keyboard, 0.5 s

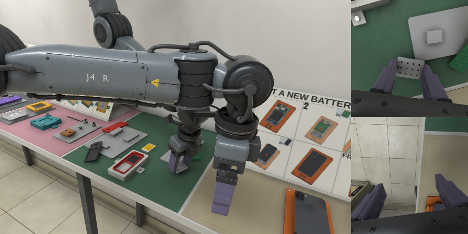R 107 290 313, -1 100 0, 26 0 97, 94. L 39 439 568, -13 98 17, 80 0 60, 47. Base. Camera 470, 2 43 90, 100 -6 0

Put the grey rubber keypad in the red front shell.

L> a32 r40 s2 k5 e27 j3 x4
